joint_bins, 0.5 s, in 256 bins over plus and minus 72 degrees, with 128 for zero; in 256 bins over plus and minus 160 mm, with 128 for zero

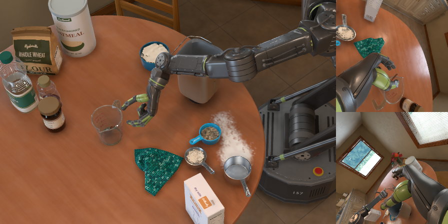R joints 71 55 -20 127 -97 67 -69, 410 -119 578, 14 97 -19, 99 -15 -7, 96, tips 15 -12 123, 21 106 124, 4 106 125, -13 107 122, -28 104 102. L joints 95 37 -124 68 -130 69 36, 675 442 188, 88 32 -35, 47 -67 57, 37, tips 15 -20 124, 24 -70 126, 6 -74 125, -10 -40 66, -21 -39 60. Torso joints 425. Camera 306 1523 1734, 12 -58 -81, -99 -13 -6

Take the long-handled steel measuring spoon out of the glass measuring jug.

128 128 128 128 128 128 128 255 128 128 128 128 128 128 128 128 128 128 128 128 128 128 128 123 125 128 121 127 123 129 61 128 123 127 128 130 127 128 132 127 128 128 127 127 128 127 128
